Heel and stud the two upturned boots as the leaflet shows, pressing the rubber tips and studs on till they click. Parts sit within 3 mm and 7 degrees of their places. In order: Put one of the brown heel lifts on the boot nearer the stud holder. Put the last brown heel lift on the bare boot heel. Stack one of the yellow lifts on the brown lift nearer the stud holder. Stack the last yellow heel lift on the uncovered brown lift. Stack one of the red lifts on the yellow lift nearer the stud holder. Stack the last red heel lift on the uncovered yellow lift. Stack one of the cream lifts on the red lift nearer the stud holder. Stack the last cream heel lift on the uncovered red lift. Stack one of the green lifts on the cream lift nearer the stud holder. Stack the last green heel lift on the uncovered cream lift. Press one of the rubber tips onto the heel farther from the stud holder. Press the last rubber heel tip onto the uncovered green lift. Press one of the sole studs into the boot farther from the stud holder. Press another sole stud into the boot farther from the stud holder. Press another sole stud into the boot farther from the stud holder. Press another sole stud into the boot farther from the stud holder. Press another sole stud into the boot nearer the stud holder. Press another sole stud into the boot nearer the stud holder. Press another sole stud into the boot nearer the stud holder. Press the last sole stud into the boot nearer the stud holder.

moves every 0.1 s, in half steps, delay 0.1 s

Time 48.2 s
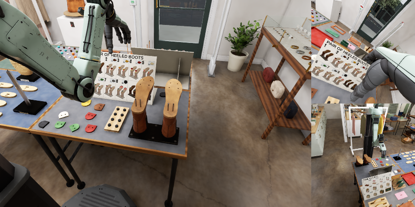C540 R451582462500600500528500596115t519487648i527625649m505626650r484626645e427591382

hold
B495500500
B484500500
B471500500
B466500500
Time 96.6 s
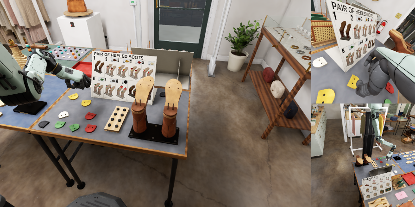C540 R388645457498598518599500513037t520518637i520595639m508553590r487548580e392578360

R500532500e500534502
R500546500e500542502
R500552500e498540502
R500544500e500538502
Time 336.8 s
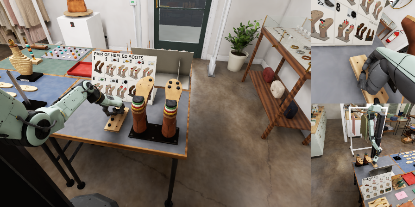C540 R442672428500600500589500545004t522538628i524569630m508552589r487548579e409590329

Rt501504499m500500496r500500496
Rt500504499i500496498m500500496r500500497
Rm500500496r500500497
Rm500500496r500500497
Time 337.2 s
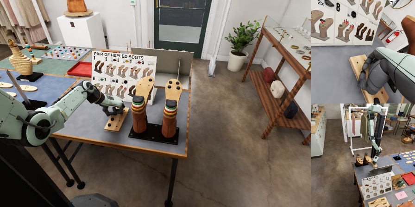C540 R442672428500600500589500545004t522538629i525569630m508552583r487548574e409590329

Rm500500497r500501497
Rt500505498i501495498m500501497r500501497
R500498500m500501497
R500494500r500501498
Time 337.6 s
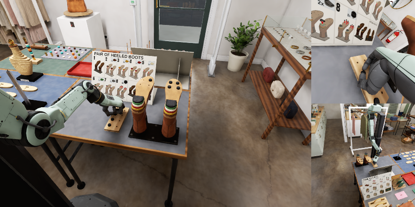C540 R442672428500600500589500545004t522538629i524569631m508553579r487549570e409590329

R500490500m500501498r500501498
R500486500r500501498
R500482498t501506498r500502499
R500474498
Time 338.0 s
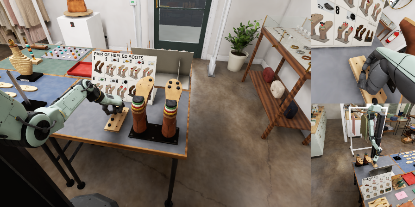C540 R442670429500600500589500545005t522538629i524569631m508554576r487551568e409590328

R502460502
R505446505i501494497
R509440507t500506497
R513440508t500507497i501493497
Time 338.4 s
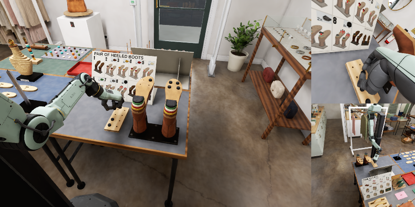C540 R443660429500600500589500545005t522538629i524569631m508554576r487552568e409590326

R516440512t500508496i501492496
R518438514
R518438514498502500500
R518438512
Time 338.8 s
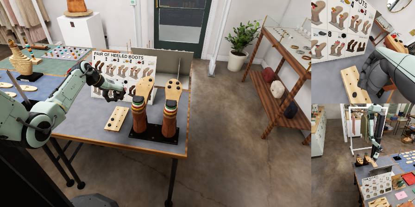C540 R446646432500600500589500545004t522538629i524569631m508554576r487552568e410590328

R518440512
R518440512
R518438512500502500500
R518438512
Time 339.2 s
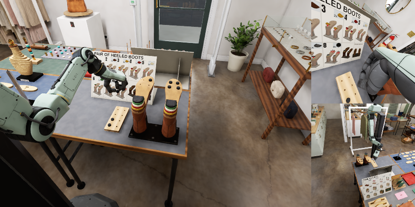C540 R450633434500600500590500544004t522538629i524569631m508554576r487552568e412588332

R518438512
R519440510
R524440511
R528444510
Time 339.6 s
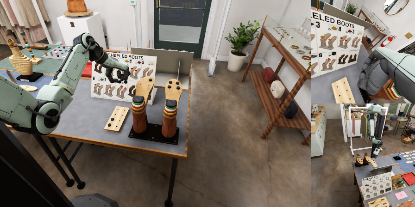C540 R454619437500600500590500544004t522538629i524569631m508554576r487552568e414586337

R538450511500502500500
R547460508
R555472505
R563484502
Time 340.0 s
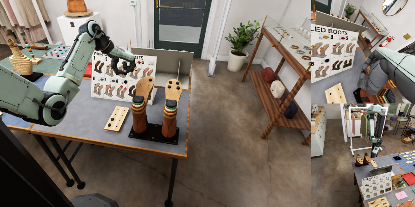C540 R463609439500600500590500543004t522538629i524569631m508554576r487552568e418583343

R565492502
R564498500
R563506500
R558516498
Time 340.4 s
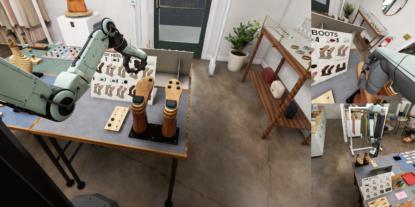C540 R478608439500600500590500543004t522538629i524569631m508554576r487552568e424580346

R540524499
R520528499
R506518499
hold
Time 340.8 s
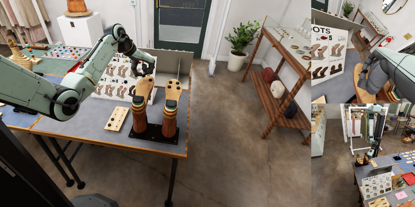C540 R485613439500600500590500543004t522538629i524569631m508554576r487552568e428580346

hold
R500500500
hold
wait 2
R496506503498500500500
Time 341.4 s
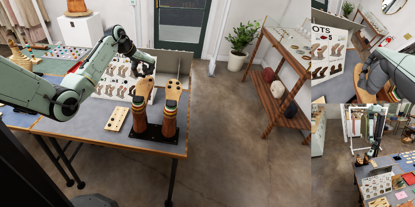C540 R485614439500600500590500543004t522538629i524569631m508554576r487552568e427580346

R495512505494500501500
R497512504
R500510502
R502508498
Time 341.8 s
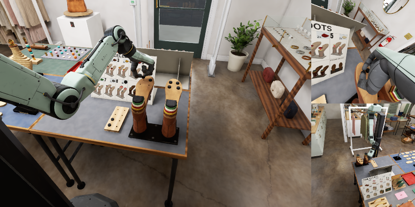C540 R485616440500600497590501543004t522538629i524569631m508554576r487552568e427579347

R501506496
R502504498
R502502500
R502502500
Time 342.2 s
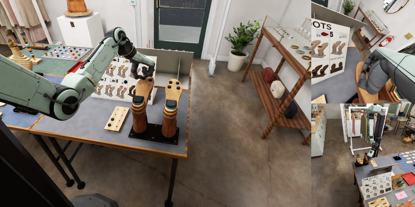C540 R485617439500600497590501543004t522538629i524569631m508554576r487552568e427579347

R500504500
R500506500
hold
hold
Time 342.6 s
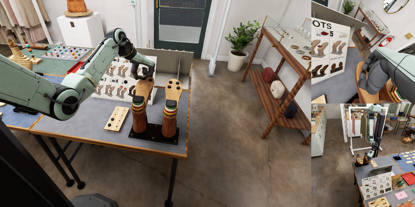C540 R485618439500600497590501543004t522538629i524569631m508554576r487552568e427579347

hold
R500504500
R500508500
R500508498
R500508498
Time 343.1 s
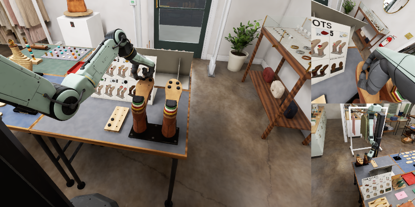C540 R485619440500600497590501543005t522538629i524569631m508554576r487552568e427579346

R500508500
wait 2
R500506500t501504498i501496498
R500502500t500501500i500499500
R500498500t500499500i500501500
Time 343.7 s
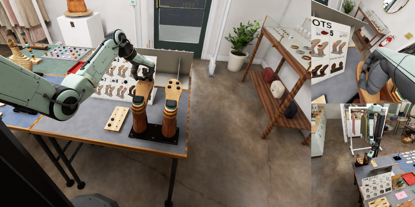C540 R485619439500600498590501543005t522538629i524569631m508554576r487552568e427579346

R500492500
R500482500t500498500i500502500
R498470498t500496500i499507500m500499505r500498505
R486460498t500497500i499507500m500498509r500497508
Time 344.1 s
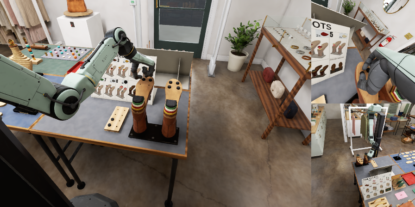C540 R485616439500600498590501543007t522536629i524570631m508554576r487552568e428579347

R469456496t500499500m500498509r500497508
R439470494t500502500m500500507r500499506
R412490489500500500500m500501505r500500504
R401510485502500500500
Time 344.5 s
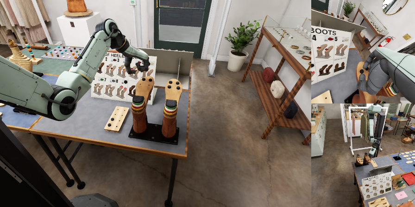C540 R475609438500600498590501543011t522535629i523577631m508552587r487549578e425580347

R405526480
R418550475502498502500
R436570470
R451584466
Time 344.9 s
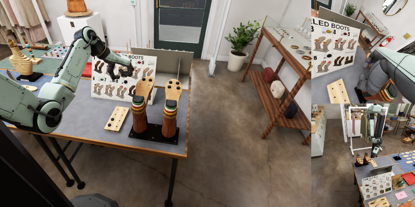C540 R456617434500600500590500543010t522536629i523577631m508553589r487549579e415586338

R461588467
R465592466
R469592466
R469592466500498500500
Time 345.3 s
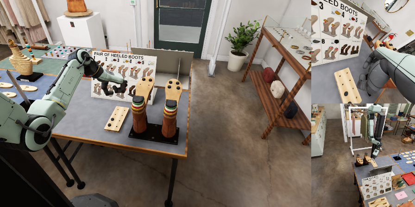C540 R447636426500600500590500544010t522536629i523577631m508553589r487549579e411590326

R469590466
R471586467
R476578475
R486558486
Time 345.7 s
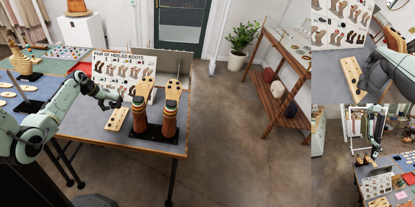C540 R441656419500600500590500544010t522536629i523577631m508553589r487549579e408593317

R495538493
R500520498
R500510498
hold
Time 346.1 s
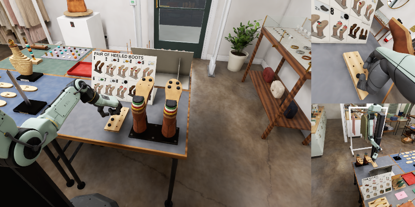C540 R440663418500600500590500544010t522536629i523577631m508553589r487549579e408593316

hold
hold
R500516500
R500534500
R500538500
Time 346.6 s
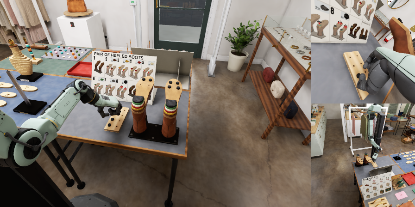C540 R440665418500600500590500544010t522536629i523577631m508553589r487549579e408593316

R500530500
R500520500
R500510500
hold
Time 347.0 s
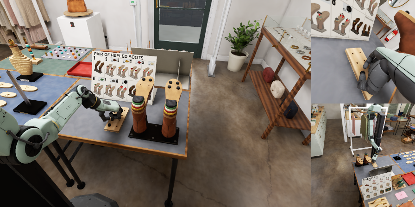C540 R440672418500600500590500544010t522536629i523577631m508553589r487549579e408593317

R500500500
Rt500501500i500498500
Rt500504500i500495500
Ri501495500
Ri501495500
Rt500502500i500495500
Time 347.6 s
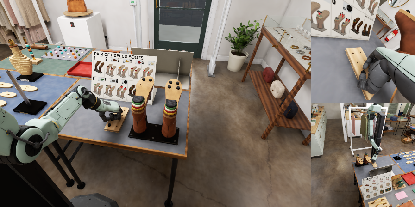C540 R440672418500600500590500544005t522538629i524573631m508553589r487549579e408593317

Rt500497500i500495500
Rt500499499i500499499
Rt501502498i501497498m500500499
Rt501506498i501496497m500499496r500500496
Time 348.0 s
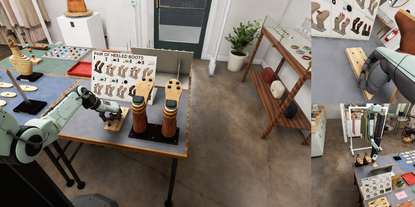C540 R440672418500600500590500544005t522537629i524569631m508553589r487549579e408593317

Rt501507497i501494496
Rm500500496
Rt500508497i501492497m500500496r500500497
Rm500500496r500500497
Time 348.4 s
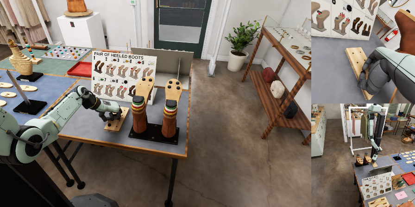C540 R440672418500600500590500544004t522538629i524569630m508552585r487549575e408593317

Rm500500496r500500497
Rm500500496r500501497
hold
R500498500m500500497r500501497
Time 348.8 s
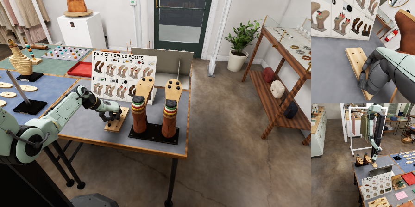C540 R440672418500600500590500544004t522538629i524569631m508552580r487549572e408593318

R500494500
R500490500m500501498r500501498
R500486498
R500482498
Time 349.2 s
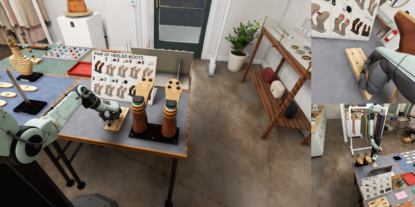C540 R440671418500600500590500544004t522538629i524569631m509553577r487550569e408593317

R500476500
R502460502
R504446501
R509438505500498500500
